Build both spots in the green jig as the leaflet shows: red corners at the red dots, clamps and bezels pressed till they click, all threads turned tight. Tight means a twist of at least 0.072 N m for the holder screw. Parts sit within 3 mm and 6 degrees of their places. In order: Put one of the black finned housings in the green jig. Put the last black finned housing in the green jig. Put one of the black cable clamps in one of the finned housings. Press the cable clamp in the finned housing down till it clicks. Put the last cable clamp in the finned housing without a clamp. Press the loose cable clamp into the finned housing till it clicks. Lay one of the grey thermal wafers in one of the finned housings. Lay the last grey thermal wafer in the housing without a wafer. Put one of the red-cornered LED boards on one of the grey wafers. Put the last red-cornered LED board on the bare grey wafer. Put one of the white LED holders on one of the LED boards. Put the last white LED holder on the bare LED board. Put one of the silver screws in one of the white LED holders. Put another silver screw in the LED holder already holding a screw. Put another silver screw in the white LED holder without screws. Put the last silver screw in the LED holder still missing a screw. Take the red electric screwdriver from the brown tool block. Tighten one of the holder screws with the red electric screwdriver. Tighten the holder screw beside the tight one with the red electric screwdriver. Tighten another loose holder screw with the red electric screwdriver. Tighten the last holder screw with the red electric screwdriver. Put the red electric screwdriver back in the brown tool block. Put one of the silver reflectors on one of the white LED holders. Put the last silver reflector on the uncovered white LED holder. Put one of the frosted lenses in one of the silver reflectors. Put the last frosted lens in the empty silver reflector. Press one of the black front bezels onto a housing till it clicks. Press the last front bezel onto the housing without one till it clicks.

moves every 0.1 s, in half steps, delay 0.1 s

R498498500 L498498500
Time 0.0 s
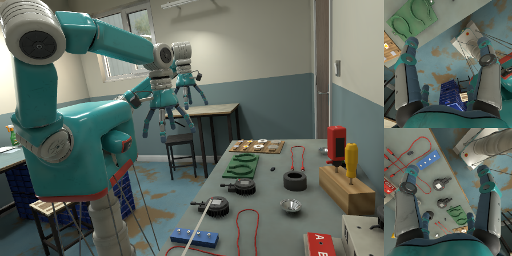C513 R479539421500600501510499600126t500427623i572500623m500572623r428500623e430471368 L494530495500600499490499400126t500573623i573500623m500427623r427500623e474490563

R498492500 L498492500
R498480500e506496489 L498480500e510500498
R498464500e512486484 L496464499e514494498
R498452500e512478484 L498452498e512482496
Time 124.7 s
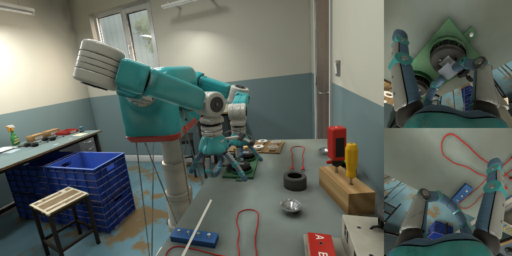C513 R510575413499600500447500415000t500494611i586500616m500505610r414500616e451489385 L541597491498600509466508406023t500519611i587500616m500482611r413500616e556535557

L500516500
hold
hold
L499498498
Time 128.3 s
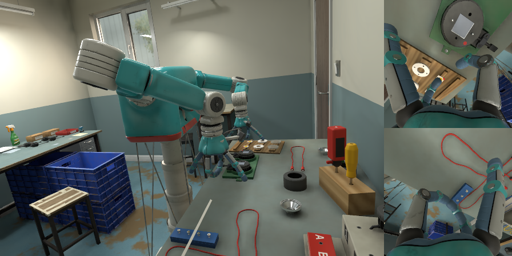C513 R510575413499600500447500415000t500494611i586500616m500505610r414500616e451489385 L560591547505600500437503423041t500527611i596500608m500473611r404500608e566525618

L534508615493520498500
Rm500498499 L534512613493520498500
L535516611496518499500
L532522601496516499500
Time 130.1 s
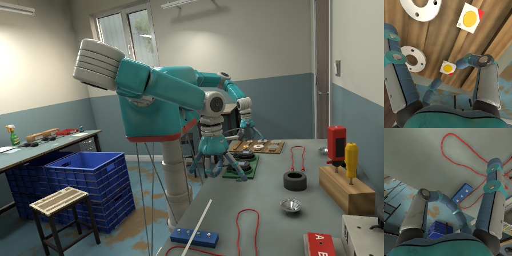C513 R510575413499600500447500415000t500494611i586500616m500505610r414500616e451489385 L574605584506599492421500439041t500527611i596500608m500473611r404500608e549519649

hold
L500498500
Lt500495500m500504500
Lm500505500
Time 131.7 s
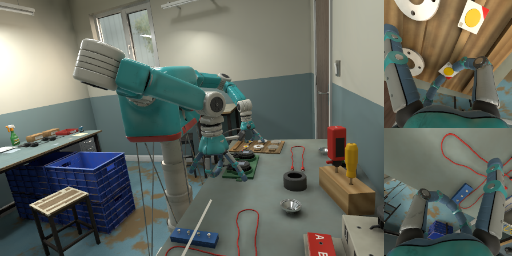C513 R510575413499600500447500415000t500494611i586500616m500505610r414500616e451489385 L574608584506599492421500439023t500520611i594500610m500483611r408500611e549520648

Lt500496499r504500503
L498496501500498500500r504500503
L499484496i497500502m500505497
L496470487502496499500i496500502r503500502
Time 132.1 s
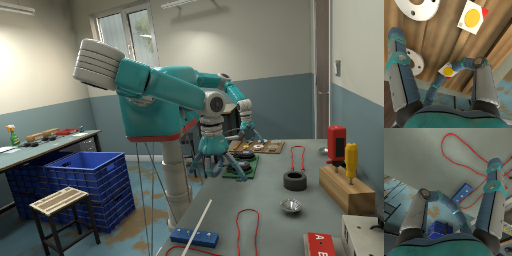C513 R510575413499600500447500415000t500494611i586500616m500505610r414500616e451489385 L574606583506599492422500438023t500519612i590500614m500483612r412500614e549520648

L487460464504490499500
L477458438504484501500e534502459
L470456413507478502500
Rm500498498 L463458398509472503500
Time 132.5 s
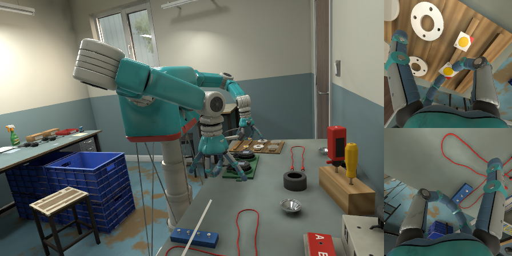C513 R510574413500600500447500415000t500494611i586500616m500505610r414500616e451488385 L569598571506600496429502429022t500519612i586500616m500483612r413500615e556520640

L459462391509470503500
L460468389509472503500
L460472387510470505500
L460476387508470506500
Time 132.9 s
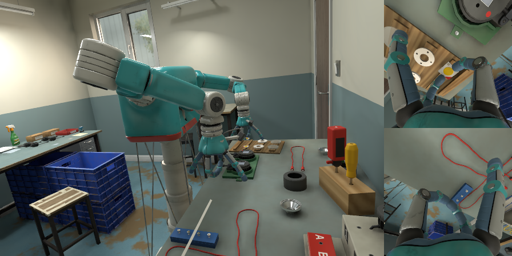C513 R510575413499600500447500415000t500494610i586500616m500505610r414500616e451489385 L562592550504600503444505417022t500519612i586500616m500483612r413500615e564525623

L463484396506472505500
L467494410506476505500
L477506438505484503500
L487512464502490501500
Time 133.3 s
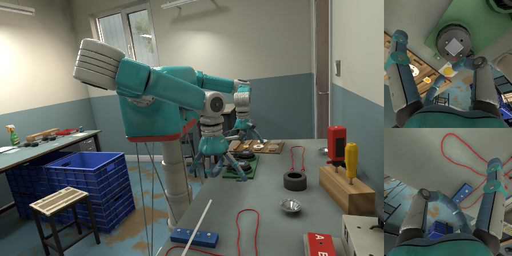C513 R510575412499600500447500415000t500494610i586500616m500505610r414500616e451489385 L554590528498600509462508408022t500519612i586500616m500483612r413500615e568531594

L494508485
hold
L498498501
hold
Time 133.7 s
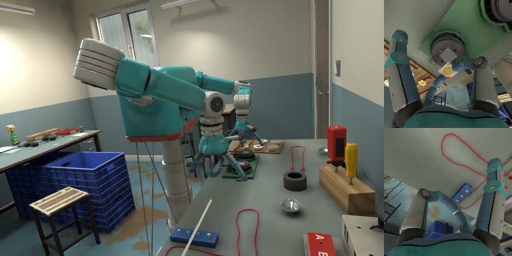C513 R510575413499600500447500415000t500494610i586500616m500505610r414500616e451489385 L553592526498600509463508407022t500519612i586500616m500483612r413500615e567532592

hold
L503510495498500501500
L507522488496500501500
L505526488496500501500
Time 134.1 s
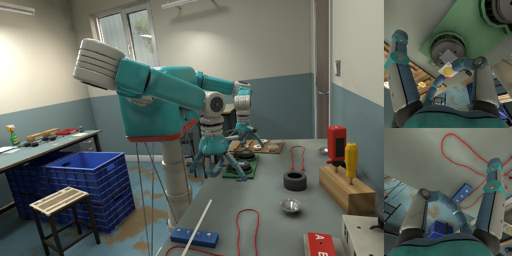C513 R510575413499600500447500415000t500494610i586500616m500505610r414500616e451489385 L554593525497600509464507407022t500519612i586500616m500483612r413500615e567532592

L502522493496500501500
L499518498
L500516500
hold
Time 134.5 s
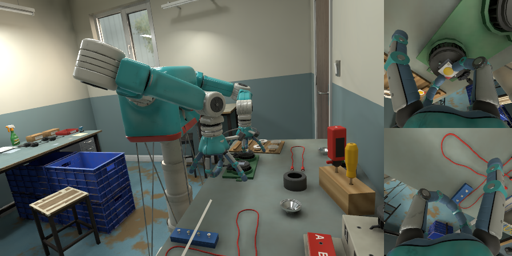C513 R510575413499600500447500415000t500494610i586500616m500505610r414500616e451489385 L554599524496600507464505407022t500519612i586500616m500483612r413500615e566535591

hold
L501498496
L502498493
hold
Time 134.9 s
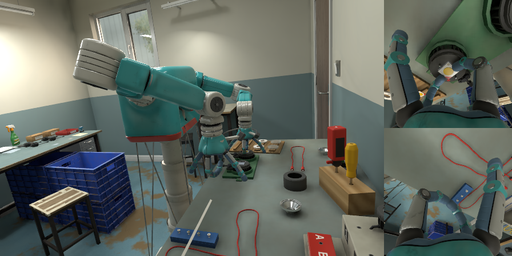C513 R510575413499600500447500415000t500494610i586500616m500505610r414500616e451489385 L555599523496600506463505407022t500519612i586500616m500483612r413500615e566536591

hold
hold
Lt500498498m500504498
Lt500499499m500501499
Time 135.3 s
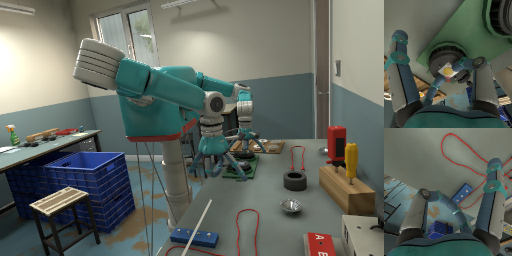C513 R510575413499600500447500415000t500494610i586500616m500505610r414500616e451489385 L555599523496600506463505407022t500519612i586500616m500483612r413500615e566536590

Lt500501500m500499500
Lt500503500m500498500
Lt500504500m500496500
Rm500497499 Lt500504500i502500499m500495500r498500499
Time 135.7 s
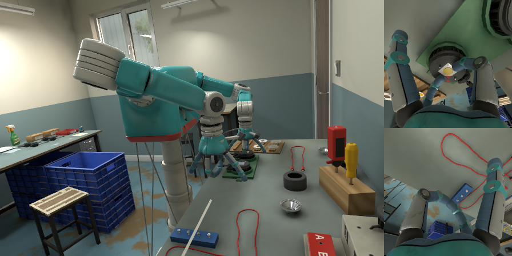C513 R510575413499600500447500415000t500494610i586500616m500505610r414500616e451489385 L555599522496600506463505407026t500521611i586500616m500481612r413500615e566536590

Li505500497r494500496
Lt500501500i508500495m500498499r493500495
Li507500495r494500495
Li505500496r496500496
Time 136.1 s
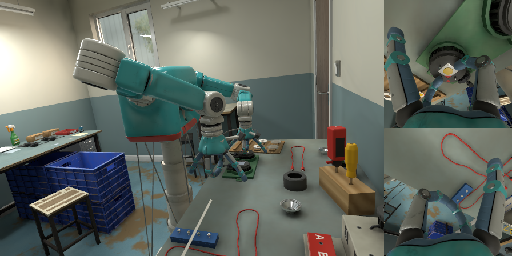C513 R510575413499600500447500415000t500494611i586500616m500504611r414500616e451489385 L555599522496600506463505407032t500523611i592500612m500477611r408500612e566536590

Li502500498r497500497
Li503500497
Li503500497r499500499
Rm500498498 L500494500
L499482504500496500500
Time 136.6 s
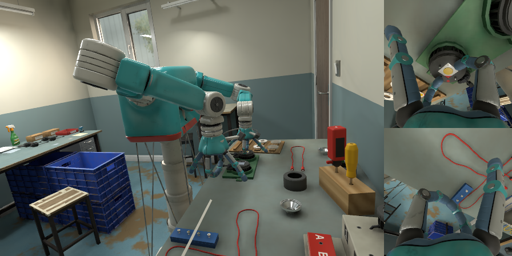C513 R510575413499600500447500415000t500494611i586500616m500504611r414500616e451489385 L555599523496600506463505407032t500523611i593500611m500477611r405500609e566536590

L501468510500490500500t500501500m500498500
L503466524499478498500
L506472540499464498500r500500501
L508480556499448496500
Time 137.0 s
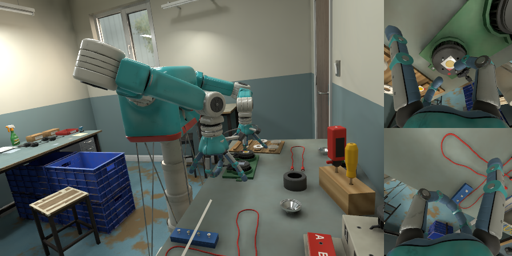C513 R510575413499600500447500415000t500494611i586500616m500505610r414500616e451489385 L555594525497600506472505404034t500524611i593500611m500476611r405500609e567534593

L509486566498438494500r499500500
L510492570498434494500
L510496570499432496500
L510502570499432496500
